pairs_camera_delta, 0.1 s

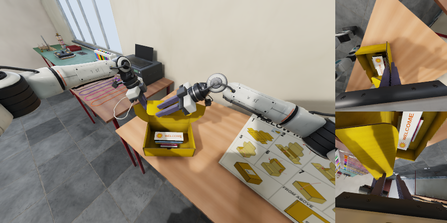R -36 -4 509, -79 35 50, -7 76 -64, 36. L -92 0 600, 36 71 61, 1 -66 75, 2. Base. Camera 573, 0 -74 -67

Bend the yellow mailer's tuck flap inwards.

R: position x=+4 y=+7 z=-5 rotation rx=-0.2 ry=+0.3 rz=-0.5 grip=-1 | L: position x=+0 y=+1 z=+1 rotation rx=-0.5 ry=+0.0 rz=+0.0 grip=-2 | base forward=+0 left=+0 turn_left=+0.0
